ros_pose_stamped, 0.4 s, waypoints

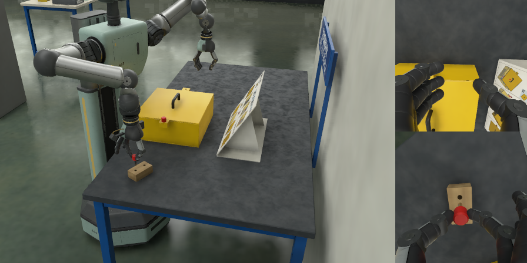R 510 -386 103, 1 0 -100, -100 9 -1, 16, tips 0 -18 144, 23 78 145, 0 15 146, -23 87 141. L 385 299 243, 1 -1 -100, 95 32 0, 41, tips 0 26 145, 23 -33 146, 0 -32 147, -23 -33 147. Base. Camera 1415 -1260 912, -49 72 -49, 82 57 1
right_pose: {position: {x: 0.5104, y: -0.3865, z: 0.1029}, orientation: {x: -0.676, y: 0.737, z: -0.005, w: 0.003}}
right_gripper: {position: 0.0158}
right_thumb: {thumb_x: 0.0000, thumb_y: -0.0183, thumb_z: 0.1444}
right_index: {index_x: 0.0230, index_y: 0.0782, index_z: 0.1452}
right_middle: {middle_x: 0.0000, middle_y: 0.0152, middle_z: 0.1463}
right_ring: {ring_x: -0.0230, ring_y: 0.0868, ring_z: 0.1414}
left_pose: {position: {x: 0.3848, y: 0.2994, z: 0.2435}, orientation: {x: 0.581, y: 0.814, z: -0.002, w: 0.005}}
left_gripper: {position: 0.0408}
left_thumb: {thumb_x: 0.0000, thumb_y: 0.0263, thumb_z: 0.1446}
left_index: {index_x: 0.0230, index_y: -0.0327, index_z: 0.1464}
left_middle: {middle_x: 0.0000, middle_y: -0.0323, middle_z: 0.1467}
left_ring: {ring_x: -0.0230, ring_y: -0.0325, ring_z: 0.1466}
base: {forward: 0.0000, left: 0.0000, turn_left: 0.000}

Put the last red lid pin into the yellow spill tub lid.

right_pose: {position: {x: 0.4687, y: -0.2729, z: 0.1966}, orientation: {x: -0.514, y: 0.858, z: 0.019, w: 0.000}}
right_gripper: {position: 0.0009}
right_thumb: {thumb_x: 0.0000, thumb_y: -0.0057, thumb_z: 0.1395}
right_index: {index_x: 0.0230, index_y: 0.0786, index_z: 0.1450}
right_middle: {middle_x: 0.0000, middle_y: -0.0029, middle_z: 0.1380}
right_ring: {ring_x: -0.0230, ring_y: 0.0867, ring_z: 0.1414}
left_pose: {position: {x: 0.3845, y: 0.2999, z: 0.2434}, orientation: {x: 0.581, y: 0.814, z: -0.002, w: 0.006}}
left_gripper: {position: 0.0412}
left_thumb: {thumb_x: 0.0000, thumb_y: 0.0264, thumb_z: 0.1445}
left_index: {index_x: 0.0230, index_y: -0.0328, index_z: 0.1463}
left_middle: {middle_x: 0.0000, middle_y: -0.0325, middle_z: 0.1468}
left_ring: {ring_x: -0.0230, ring_y: -0.0329, ring_z: 0.1467}
